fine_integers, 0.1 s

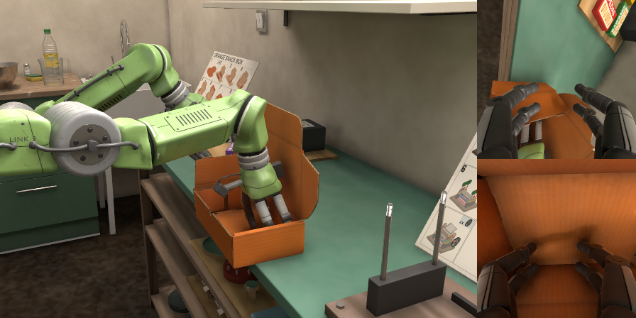R 597 -71 22, 21 1 -98, 2 100 1, 62, tips 19 -38 147, 18 40 147, -18 39 146, -18 -39 146. L 569 131 140, 59 -7 -81, 78 31 54, 56, tips 18 36 146, 18 -36 147, -18 -34 147, -18 36 147. Base. Camera 206 -845 470, 37 87 -32, 92 -39 -1
59673,-7099,2183,329,29272,138,6241,1854,-3843,14656,1842,3998,14678,-1842,3874,14639,-1842,-3878,14637,56896,13138,13999,15310,20572,4202,5562,1836,3577,14640,1842,-3584,14684,-1842,-3434,14654,-1842,3633,14685,0,0,0

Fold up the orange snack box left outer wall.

59333,-7306,436,328,29313,-126,4749,1823,-3352,14593,1842,3255,14785,-1842,3934,14711,-1842,-3848,14710,58015,12506,13502,14921,21389,3400,5570,1836,3562,14637,1842,-3566,14681,-1842,-3432,14655,-1842,3583,14610,-5,2,-1
